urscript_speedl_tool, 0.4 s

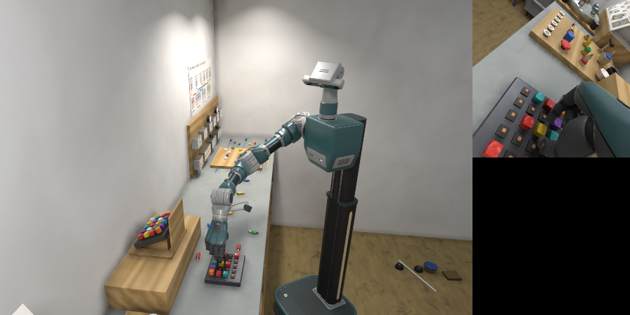R -59 803 956, 0 100 0, -17 0 -99, 12, tips 15 28 124, 16 66 126, 6 44 71, -10 41 64, -22 39 57. Base. Camera 866, 0 39 92, 100 0 0

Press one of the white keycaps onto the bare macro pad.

speedl(in_tool([-0.047, -0.194, -0.073, -0.01, -0.01, 0.32]), a=5)
rq_move(223)
set_thumb([0.000, 0.000, 0.000])
set_index([0.000, 0.000, 0.000])
set_middle([0.001, 0.000, 0.003])
set_ring([0.000, 0.000, 0.002])
set_little([0.000, 0.000, 0.003])
set_base([0.000, 0.000, 0.000])
